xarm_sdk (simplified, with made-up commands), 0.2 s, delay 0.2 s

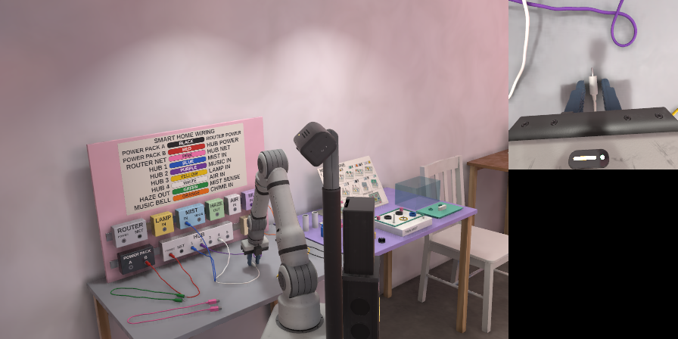R 336 -401 781, 20 -27 -94, -80 -60 0, 26. Base. Camera -231 1455 1691, 27 -93 -25, -96 -26 -6
arm.set_servo_cartesian([336.0, -401.5, 781.2, 179.8, -19.8, -52.8])
arm.set_gripper_position(201)
base.move(0.0, 0.0, 0.0)

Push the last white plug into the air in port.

arm.set_servo_cartesian([335.8, -401.0, 776.9, 179.7, -19.9, -52.8])
base.move(0.1, 0.0, 0.0)
